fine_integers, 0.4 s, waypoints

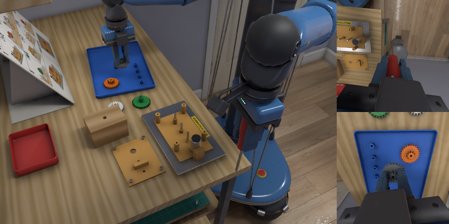R 274 -425 81, 1 1 -100, 72 -69 0, 21. L 613 21 236, 0 0 -100, 77 64 0, 27. Base. Camera 1045 14 723, -66 -23 -72, -34 94 0
27396,-42456,8132,-28855,-12271,-214,2145,61316,2136,23596,13364,28362,-28,2672,0,0,0

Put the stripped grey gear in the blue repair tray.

20798,-51440,6275,-28923,-12301,-32,0,61347,2131,23602,13366,28366,-19,32,1,-7,-2
